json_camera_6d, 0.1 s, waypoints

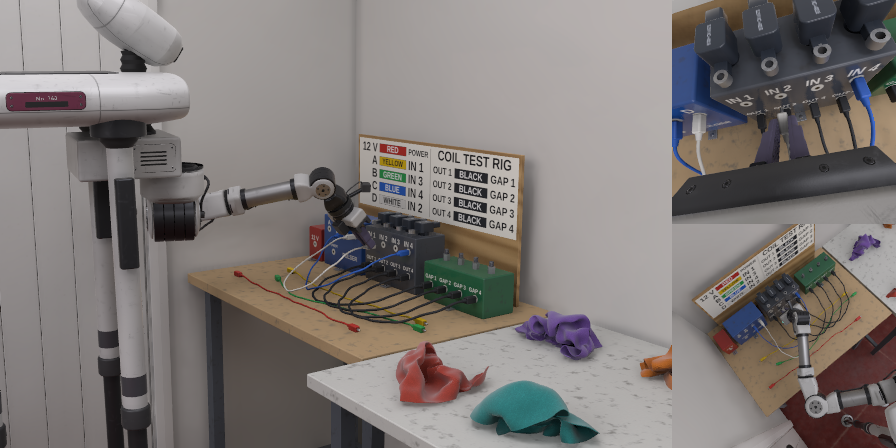R 85 50 2347, 53 68 50, 55 16 -82, 13. Base. Camera 617, 0 -98 -19
{"arm": {"position": [0.085, 0.050, 2.347], "rotation": [0.638, -0.711, 0.294, 0.555, 0.160, -0.816], "gripper": 0.013}, "base": [0.000, 0.000, 0.000]}

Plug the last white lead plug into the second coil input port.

{"arm": {"position": [0.096, 0.051, 2.352], "rotation": [0.615, -0.740, 0.271, 0.555, 0.163, -0.816], "gripper": 0.000}, "base": [0.000, 0.000, 0.000]}
